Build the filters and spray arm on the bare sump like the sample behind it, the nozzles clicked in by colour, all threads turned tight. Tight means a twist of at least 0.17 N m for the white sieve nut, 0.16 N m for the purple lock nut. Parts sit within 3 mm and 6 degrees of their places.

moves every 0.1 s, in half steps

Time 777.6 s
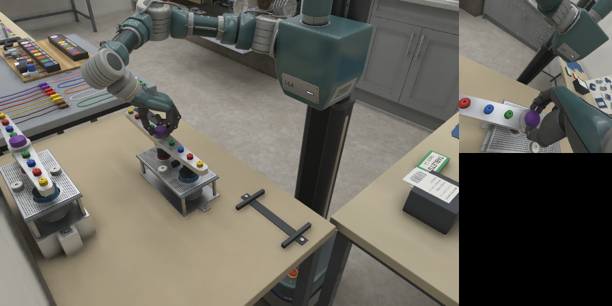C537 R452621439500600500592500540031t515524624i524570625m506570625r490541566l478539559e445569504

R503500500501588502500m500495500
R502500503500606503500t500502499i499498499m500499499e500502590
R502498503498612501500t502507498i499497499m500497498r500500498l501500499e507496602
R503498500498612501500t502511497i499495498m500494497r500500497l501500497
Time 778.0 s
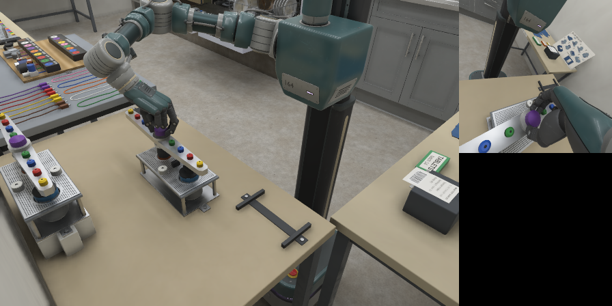C537 R452621440500600501599500483029t514524624i524568625m506569626r490541566l478539559e445569521

R504498499500612500500t502512498
R504498499500610500500i499494499m500493498r500500497e524494591
R503498500498606501500t502511498r500500497l501501498
R504498499498598501500l501501498e527476563
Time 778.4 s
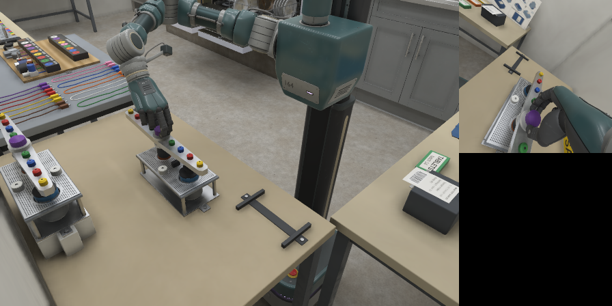C537 R452621440500600501549501413027t515526624i524568625m506568625r490540562l479539556e449567539

R504498499498588501500r500500497l500501498
R504498499500582500500
R504498499500580500500r500500497l500500498
R504498499501578502500e502492503
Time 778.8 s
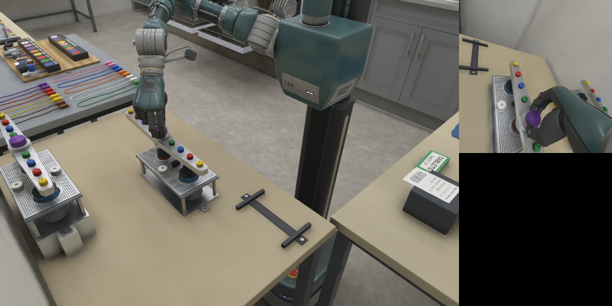C537 R453621440501600500491500400027t515526624i524567625m506568625r490540559l479540554e453562545

R504500499501580502500r500501498l500501498e493510491
R503500500501586502500e484516474
R503498500501592502500
R503500500501600502500r499501499l500501499
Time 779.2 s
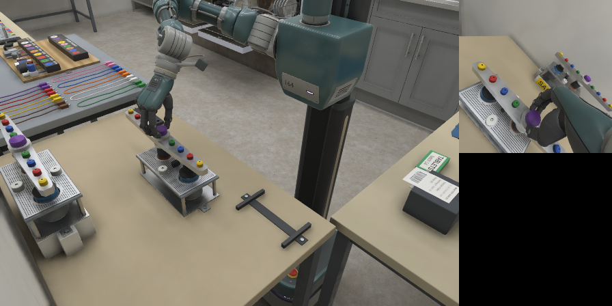C537 R453621440500600500437500422027t515526624i524568626m506568625r491541557l479541552e451563540

R503500500501608502500e486456402
R503498500501612502500
R503498500503612500500r500501499e498462382
R502498499503612500500
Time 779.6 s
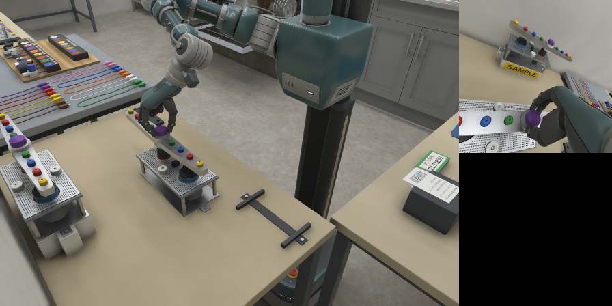C537 R453621439500600499401500489027t516526624i524568626m506568625r490542556l478542551e449554518

R503498500501612502500e508482394
R503498500501610502500e519468405
R503498500501610502500e530456415
R503498500501612502500e531460427
